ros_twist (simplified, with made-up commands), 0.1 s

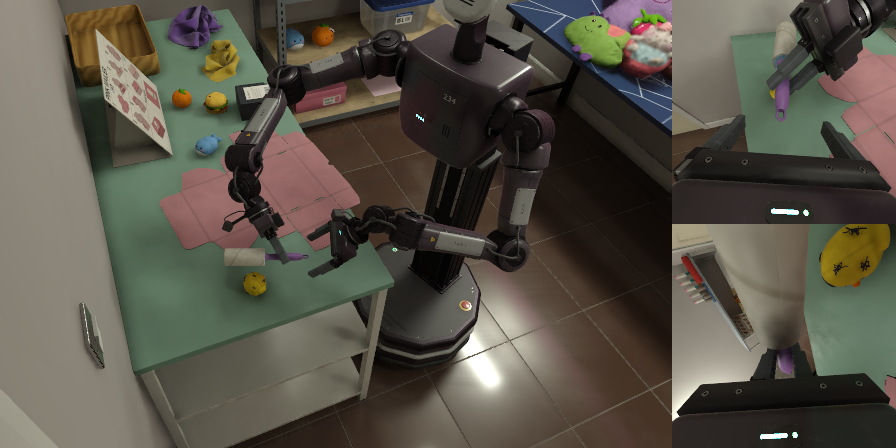R 609 -54 915, 6 82 -57, -40 -51 -76, 21. L 546 -14 917, 59 -49 -64, -65 -76 0, 110. Base. Camera 1131 624 2015, -48 -46 -75, -73 69 4

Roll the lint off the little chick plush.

right_twist: {linear: {x: 0.007, y: 0.025, z: -0.165}, angular: {x: -0.03, y: 0.38, z: -0.23}}
right_gripper: {position: 0.000}
left_twist: {linear: {x: 0.000, y: 0.000, z: 0.000}, angular: {x: 0.00, y: 0.00, z: 0.00}}
left_gripper: {position: 0.110}
cmd_vel: {linear: {x: 0.000, y: 0.000}, angular: {z: 0.00}}
